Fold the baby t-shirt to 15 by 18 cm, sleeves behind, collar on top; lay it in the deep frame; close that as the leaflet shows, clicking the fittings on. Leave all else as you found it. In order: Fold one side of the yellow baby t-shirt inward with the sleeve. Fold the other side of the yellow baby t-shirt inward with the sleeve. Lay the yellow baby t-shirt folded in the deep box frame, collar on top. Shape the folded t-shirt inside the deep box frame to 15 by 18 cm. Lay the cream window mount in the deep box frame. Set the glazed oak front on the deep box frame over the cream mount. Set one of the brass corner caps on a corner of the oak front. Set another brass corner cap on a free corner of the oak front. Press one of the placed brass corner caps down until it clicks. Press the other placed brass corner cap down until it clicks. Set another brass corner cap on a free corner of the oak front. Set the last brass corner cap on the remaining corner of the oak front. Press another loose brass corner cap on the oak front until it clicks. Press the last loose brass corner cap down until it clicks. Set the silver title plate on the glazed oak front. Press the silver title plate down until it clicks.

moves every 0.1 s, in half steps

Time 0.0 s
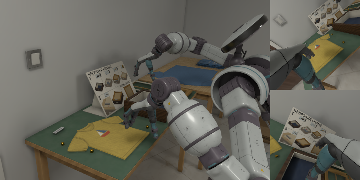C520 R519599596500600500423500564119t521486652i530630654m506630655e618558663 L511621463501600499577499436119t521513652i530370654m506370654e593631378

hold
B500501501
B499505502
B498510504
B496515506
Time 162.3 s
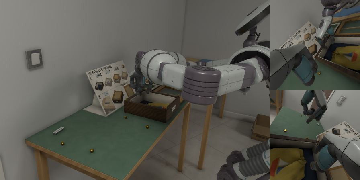C520 R520628599500600500413500450020t522530653i523586655m509555593e632607673 L507614556500600500544500410000t530446600i526441653m509445593e555556424

R496508498498488501500
R498502501
hold
hold
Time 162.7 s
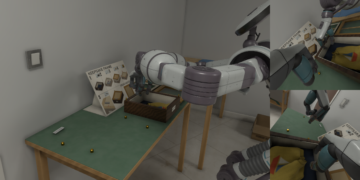C520 R519629599499600500416499445020t522530653i523586655m509555593e632607673 L507614556500600500544500410000t530446600i526441653m509445593e555556424

hold
R500504500
R500508500
R500512500500500497500
R500512500
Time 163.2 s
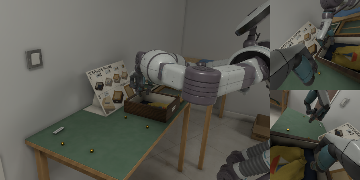C520 R519631599500600500416500446020t522530653i523586655m509555593e632608673 L507614556500600500544500410000t530446600i526441653m509445593e555556424

R499512498
R500512500
R500512500
R500512500
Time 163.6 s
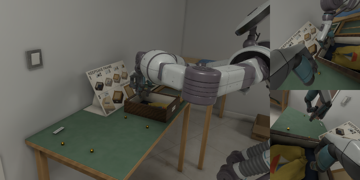C520 R519633599500600500416500445020t522530653i523586655m509555593e633609672 L507614556500600500544500410000t530446600i526441653m509445593e555556424

R500512500
R500512500
R500512500
R500512500
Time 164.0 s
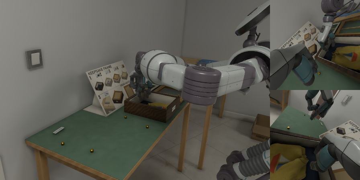C520 R519635599500600500416500445020t522530653i523586655m509555593e633610672 L507614556500600500544500410000t530446600i526441653m509445593e555556424

R500512500
R500514500
R499514498
R500512500
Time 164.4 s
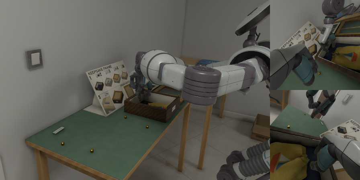C520 R519638599500600500416500445020t522530653i523586655m509555593e634611672 L507614556500600500544500410000t530446600i526441653m509445593e555556424

R500512500
R500512500
R500512500
R500510500
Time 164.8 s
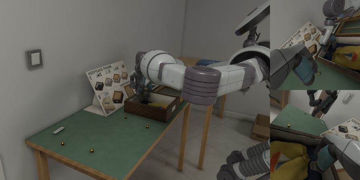C520 R519641599500600500416500445020t522530653i523586655m509555593e634613671 L507614556500600500544500410000t530446600i526441653m509445593e555556424

R500512500
R500512500
R500514500
R500512500
